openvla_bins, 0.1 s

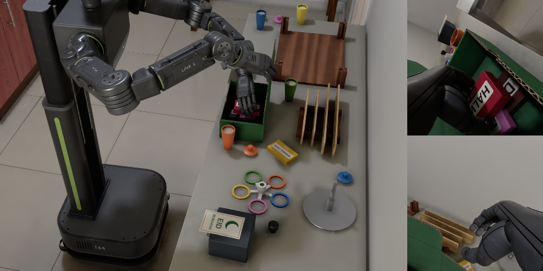R 171 -190 1556, 21 34 92, 97 2 -23, 28, tips 13 19 104, 18 60 105, 4 60 105, -10 60 102, -23 62 91. L 155 -103 1878, 30 73 61, 19 -67 72, 49, tips 13 -9 105, 18 -71 105, 3 -71 106, -11 -70 102, -23 -67 91. Base. Camera 1257, 0 -73 -68

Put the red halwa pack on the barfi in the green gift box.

128 128 128 128 128 128 88 128 128 128 128 128 128 128 128 128 128 128 128 128 128 128 128 128 128 128 128 128 113 129 132 128 128 126 128 128 126 128 129 127 128 128 128 128 128 128 128
